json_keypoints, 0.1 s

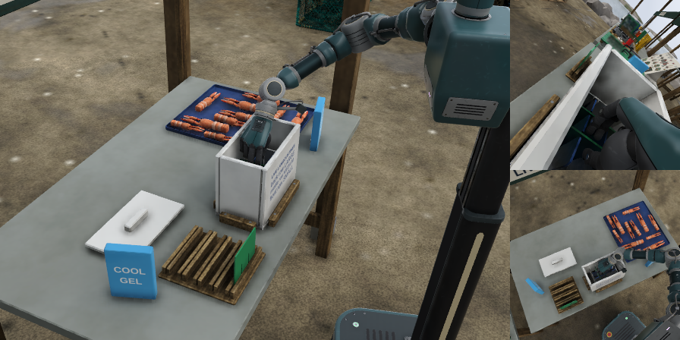R 503 -144 127, 3 5 -100, 26 96 6, 18, tips 15 30 125, 24 63 125, 7 64 125, -10 41 63, -22 40 57. Base. Camera 374 1191 1063, 8 -81 -58, -99 -13 4
{"arm": {"points": [500.2, -150.6, 247.0, 498.5, -162.6, 126.1, 508.4, -125.7, 128.3], "thumb": [14.8, 30.2, 124.5], "index": [24.2, 63.3, 125.1], "middle": [6.5, 63.6, 125.5], "ring": [-9.8, 41.0, 63.3], "little": [-22.0, 40.1, 56.9]}, "base": [0.0, 0.0, 0.000]}

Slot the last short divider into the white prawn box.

{"arm": {"points": [500.7, -150.8, 253.8, 499.0, -162.8, 132.9, 508.9, -125.9, 135.1], "thumb": [14.7, 30.3, 124.5], "index": [24.1, 62.7, 125.7], "middle": [6.7, 64.1, 125.3], "ring": [-9.7, 40.8, 64.9], "little": [-21.7, 40.1, 57.8]}}
